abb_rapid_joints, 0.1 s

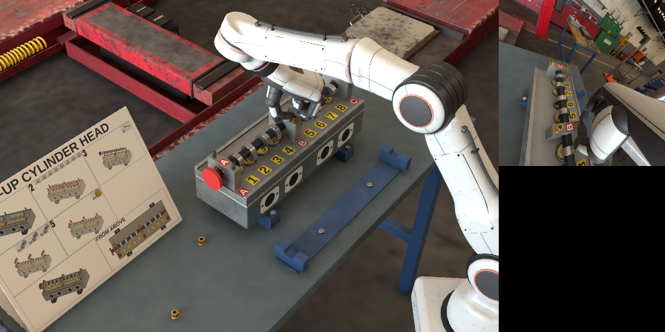R joints 34 30 71 -75 128 83, 455 -409 187, 0 0 -100, -96 -28 0, 0, tips 22 52 154, 26 81 157, 9 64 89, -14 61 80, -32 59 72. Torso joints 416. Base. Camera 478 805 1178, 5 -73 -68, -100 -7 0
MoveAbsJ [34.1,30.5,70.9,-74.6,128.4,83.3], vmax, fine, tool0;
g_MoveTo 0.0;
Set_thumb [22.0,51.8,154.3];
Set_index [25.7,80.6,156.6];
Set_middle [9.2,64.3,89.2];
Set_ring [-14.4,61.2,79.6];
Set_little [-31.6,59.2,72.1];
Set_torso [415.9];
Set_base [0.0,0.0,0.0];

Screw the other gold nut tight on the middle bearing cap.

MoveAbsJ [34.4,31.6,69.4,-75.3,130.9,83.4], vmax, fine, tool0;
Set_thumb [27.6,66.8,146.3];
Set_index [28.8,67.2,148.6];
Set_middle [9.2,63.7,89.5];
Set_ring [-14.7,61.5,79.5];
Set_little [-30.8,59.1,72.2];
Set_base [0.1,-0.1,0.0];
